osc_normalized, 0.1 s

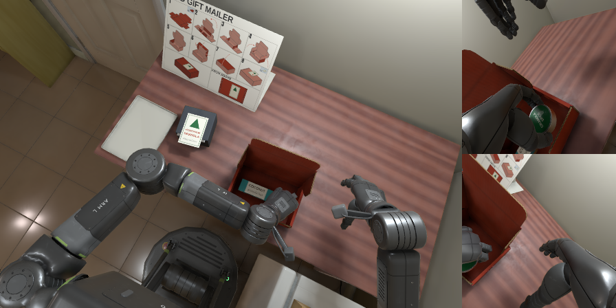R 486 -342 1127, -17 -1 -99, 96 22 -17, 96, tips 15 -12 123, 21 105 124, 4 106 126, -13 107 121, -28 104 102. L 415 -208 1000, -1 1 -100, -89 45 1, 51, tips 15 -12 125, 24 -77 126, 7 -78 125, -10 -43 56, -22 -42 51. Base. Camera 273 -99 1870, 26 12 -96, 44 -90 1

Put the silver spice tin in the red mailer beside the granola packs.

[0.000, 0.000, 0.000, 0.000, 0.000, 0.000, -1.00, 0.000, 0.000, 0.000, 0.000, 0.000, 0.000, 0.000, 0.000, 0.000, 0.000, 0.000, 0.000, 0.000, 0.000, 0.000, 0.077, -0.004, -0.092, 0.000, 0.000, 0.000, 0.25, 0.000, 0.000, 0.000, 0.000, 0.000, 0.000, 0.000, 0.000, 0.000, 0.000, 0.000, 0.000, 0.000, 0.000, 0.000, 0.000, 0.000, 0.000]
